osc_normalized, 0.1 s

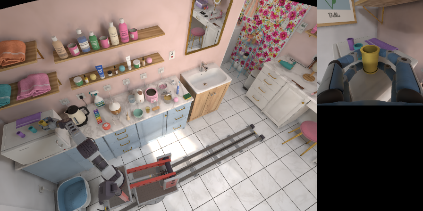R 752 -516 549, 89 -41 -20, -42 -91 0, 33, tips 19 -24 146, 18 25 146, -18 24 146, -18 -25 146. Base. Camera 29 468 1765, -18 -57 -80, -95 31 -1

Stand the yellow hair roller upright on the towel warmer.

[0.022, -0.009, -0.041, -0.013, -0.006, -0.014, 0.71, 0.000, 0.000, 0.000, 0.000, 0.000, 0.000, 0.000, 0.000, 0.000, 0.000, 0.000, 0.000, 0.000, 0.000, 0.000]
